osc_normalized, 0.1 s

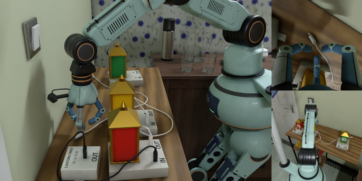R 563 298 31, 3 -2 -100, -7 -100 2, 28, tips 0 -22 133, 19 11 132, -19 11 133. Base. Camera 424 1082 493, -3 -92 -40, -100 3 1

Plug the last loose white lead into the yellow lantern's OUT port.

[-0.006, 0.008, -0.031, -0.003, -0.003, -0.016, 0.60, 0.000, 0.000, 0.000, 0.000, 0.000, 0.000, 0.000, 0.000, 0.000, 0.000, 0.000, 0.000]
